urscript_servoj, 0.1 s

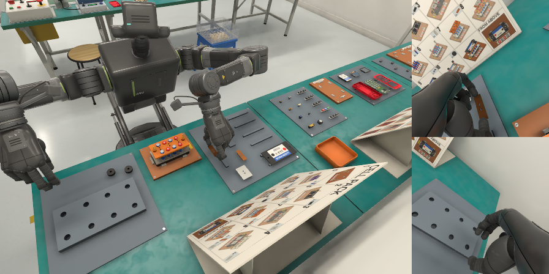R joints 143 74 -83 105 89 -91 30, 524 -382 147, 1 0 -100, 100 0 1, 38, tips 15 20 125, 24 74 125, 6 73 125, -10 40 66, -21 39 59. L joints 131 27 -88 99 74 -86 73, 605 53 64, 0 0 -100, -100 0 0, 25, tips 16 -19 106, 16 -75 107, 6 -44 65, -9 -41 58, -21 -41 52. Torso joints 72. Base. Camera 960 -217 639, -55 37 -75, 50 86 5
servoj([2.4919, 1.2925, -1.4567, 1.8280, 1.5488, -1.5912, 0.5298]) # right
rq_move(154) # right
set_thumb([0.015, 0.020, 0.125]) # right
set_index([0.024, 0.074, 0.125]) # right
set_middle([0.006, 0.073, 0.125]) # right
set_ring([-0.010, 0.040, 0.066]) # right
set_little([-0.021, 0.039, 0.059]) # right
servoj([2.2817, 0.4639, -1.5441, 1.7280, 1.2848, -1.5021, 1.2712]) # left
rq_move(188) # left
set_thumb([0.016, -0.019, 0.106]) # left
set_index([0.016, -0.075, 0.107]) # left
set_middle([0.006, -0.044, 0.065]) # left
set_ring([-0.009, -0.041, 0.058]) # left
set_little([-0.021, -0.041, 0.052]) # left
set_torso([0.072])
set_base([0.000, 0.000, 0.0000])

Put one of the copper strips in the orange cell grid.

servoj([2.4904, 1.2918, -1.4580, 1.8283, 1.5481, -1.5897, 0.5307]) # right
set_thumb([0.015, 0.020, 0.124]) # right
set_middle([0.006, 0.074, 0.125]) # right
set_ring([-0.010, 0.040, 0.067]) # right
servoj([2.3172, 0.3647, -1.5109, 1.7379, 1.3178, -1.5761, 1.3686]) # left
rq_move(226) # left
set_thumb([0.016, -0.022, 0.106]) # left
set_index([0.017, -0.071, 0.106]) # left
set_middle([0.006, -0.044, 0.064]) # left
set_ring([-0.010, -0.043, 0.057]) # left
set_base([0.000, 0.000, -0.0002])
